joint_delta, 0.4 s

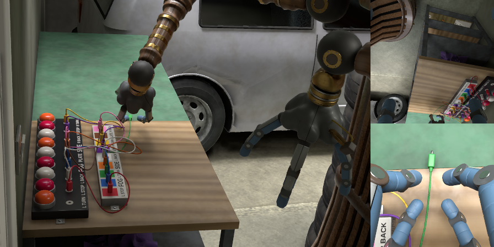R joints 49 91 -127 102 61 -91 -71, 615 -499 68, -3 -66 -75, -69 56 -46, 48, tips 0 -34 179, 34 0 179, 0 34 179, -34 0 179. L joints 99 97 -84 143 -74 78 102, 395 367 322, 5 -20 -98, 53 83 -15, 195, tips 0 110 179, 110 0 179, 0 -110 179, -110 0 179. Torso joints 451. Base. Camera 892 1336 885, -23 -88 -42, -97 21 10

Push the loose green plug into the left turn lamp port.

R565490494452495586440485t500508500i491500500m500492500r509500500 L500499498499498500499500 T501 B500500500
